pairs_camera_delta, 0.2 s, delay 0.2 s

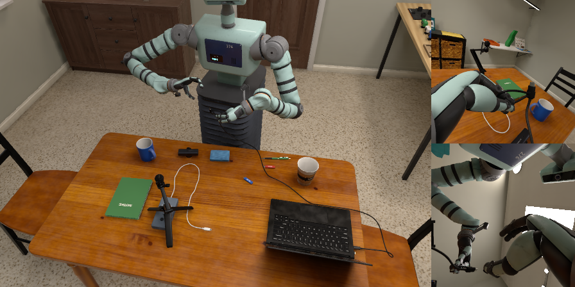R -84 -233 1444, 62 67 -41, 59 -74 -31, 52, tips 13 7 105, 18 72 105, 3 72 105. L 12 -113 1386, -78 12 61, 41 -65 65, 0, tips 14 -35 106, 21 -40 105, 4 -36 104. Base. Camera 1151, -4 -72 -69

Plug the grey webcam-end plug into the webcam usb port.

R: position x=-2 y=+32 z=-13 rotation rx=-11.1 ry=-7.1 rz=-7.5 grip=-8 thumb thumb_x=+0 thumb_y=+6 thumb_z=+0 index index_x=+0 index_y=-5 index_z=+1 middle middle_x=+0 middle_y=-2 middle_z=+0 | L: position x=-7 y=+6 z=+1 rotation rx=+5.6 ry=+3.8 rz=+11.9 thumb thumb_x=+0 thumb_y=-19 thumb_z=-7 index index_x=-4 index_y=+11 index_z=-5 middle middle_x=+0 middle_y=+2 middle_z=-1 | base forward=+0 left=+0 turn_left=+0.0
